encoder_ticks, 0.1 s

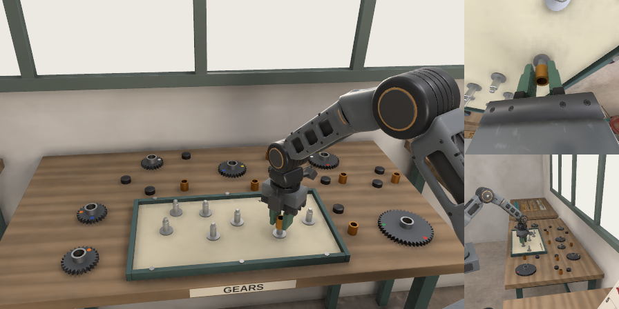R joints -10 43 93 0 44 71, 551 88 57, 0 0 -100, -88 -48 0, 23. Torso joints 535. Base. Camera -113 548 710, 78 -38 -51, -42 -91 2
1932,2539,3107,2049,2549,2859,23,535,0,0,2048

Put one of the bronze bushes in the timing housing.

1932,2558,3104,2049,2533,2859,0,535,0,0,2048
